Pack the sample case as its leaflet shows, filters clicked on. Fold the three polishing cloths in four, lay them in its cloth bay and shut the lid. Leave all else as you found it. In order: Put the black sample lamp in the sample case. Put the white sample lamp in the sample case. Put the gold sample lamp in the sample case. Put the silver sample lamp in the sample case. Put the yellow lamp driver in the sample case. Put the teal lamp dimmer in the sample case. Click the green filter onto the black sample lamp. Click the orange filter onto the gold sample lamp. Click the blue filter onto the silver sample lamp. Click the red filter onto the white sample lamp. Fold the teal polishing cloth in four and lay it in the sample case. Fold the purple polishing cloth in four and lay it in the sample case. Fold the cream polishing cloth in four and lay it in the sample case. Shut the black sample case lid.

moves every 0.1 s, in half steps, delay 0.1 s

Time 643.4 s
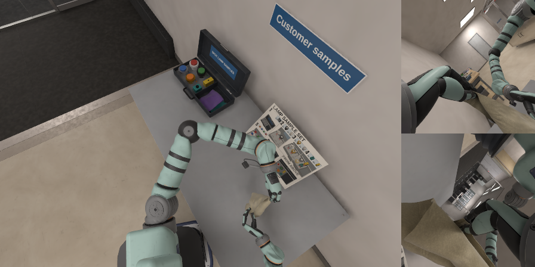C564 R556750271512509599401501512000t512533605i518542605m504539606e554719159 L568699277515585450475553581000t512467605i519461604m507459606e488669336

hold
hold
hold
hold
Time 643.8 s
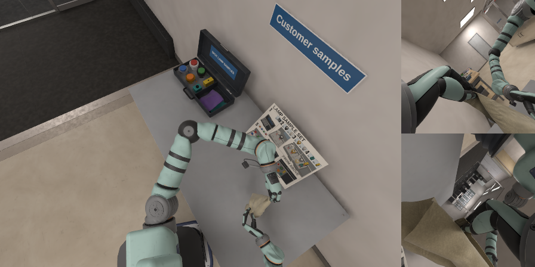C564 R556750271512509599401501512000t511534605i514542605m503540606e554719159 L568699277515585450475553581000t512467605i519461604m507459606e488669336

hold
hold
hold
hold
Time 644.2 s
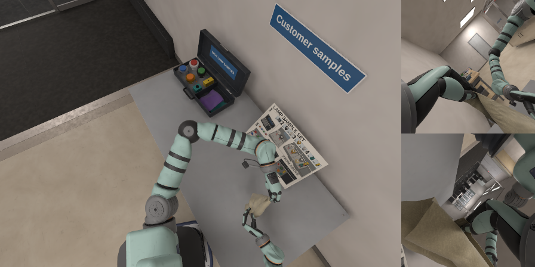C564 R556750271512509599401501512000t511534605i514542605m503540606e554719159 L568699277515585450475553581000t512467605i519461604m507459606e488669336

hold
hold
hold
hold
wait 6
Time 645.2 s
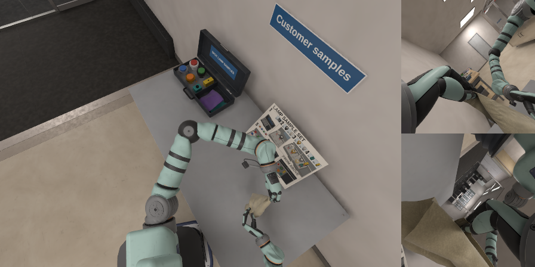C564 R556750271512509599401501512000t511534605i514542605m503540606e554719159 L568699277515585450475553581000t512467605i519461604m507459606e488669336

hold
R496494496498502504500 L500498496502500500500
R493490493495506506500 L502498496504500500500
R489486491491508507500 L506496497504500500500
R487482491487510511500 L511496495506500503500
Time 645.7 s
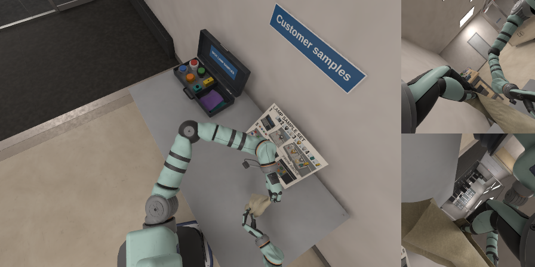C564 R555750270515512598401498515000t512534605i514542605m503540606e554717157 L569699277515586451475551582000t512467605i519461604m507459606e489668335

R487478489485514512500 L513496495506500503500
R485478488485514512500 L513498495506498501500
R485478488485514512500 L513498495508498501500
R485478488484514514500 L511496495508500503500
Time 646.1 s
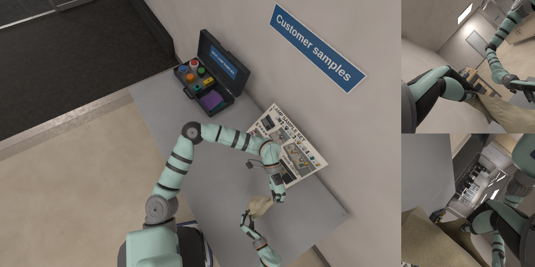C564 R553746268523525594404491526000t512534605i514542605m503540606e556710153 L572700277514588455473547584000t512467605i519461604m507459606e492667333

R487478489484512514500 L513496493508500503500
R487478489485512512500 L513498493508498501500
R487478489483514512500 L513500495506498501500
R487478489482514514500 L511498495506500501500
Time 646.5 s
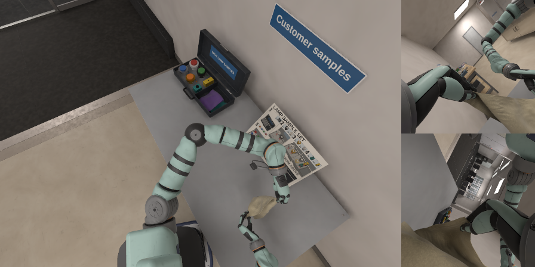C564 R550742266529539587408486537000t512534605i514543605m503540606e556701151 L575700277513591460472542586000t512467605i519461604m507459606e495666331

R487476491484514514500 L511498495508500503500
R487478491485514512500 L511500495508498503500
R487478489485512512500 L513504493506498501500
R487476489483512512500 L513506493506500501500
